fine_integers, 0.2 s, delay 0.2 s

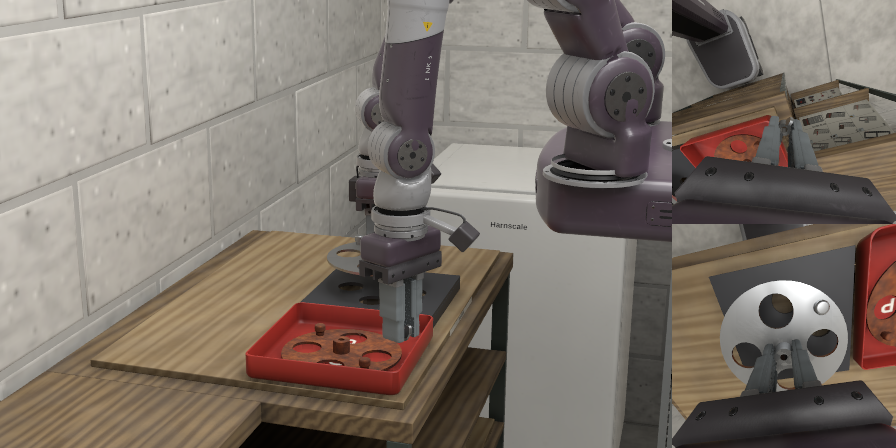R 406 -5 101, -1 -1 -100, -1 100 -1, 24. L 268 369 123, -1 0 -100, 46 89 0, 16. Base. Camera -52 1535 601, 31 -91 -27, -95 -32 -1
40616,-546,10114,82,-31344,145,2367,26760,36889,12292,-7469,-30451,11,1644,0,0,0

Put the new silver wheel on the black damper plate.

40087,607,9810,90,-31318,62,0,26795,36801,12314,-7471,-30449,4,22,7,16,2
